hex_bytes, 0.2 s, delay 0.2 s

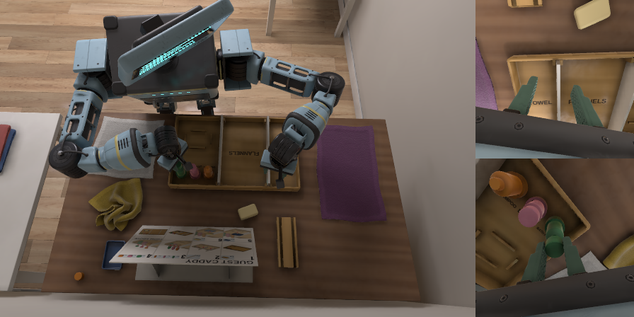R -214 1044 420, -1 100 1, -51 0 -86, 26. L 142 994 370, -1 100 1, -96 -1 28, 52. Base. Camera 1157, 1 92 39, 100 -1 0

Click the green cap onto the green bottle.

8037FF831800800800FFF800800800800800800871800800800
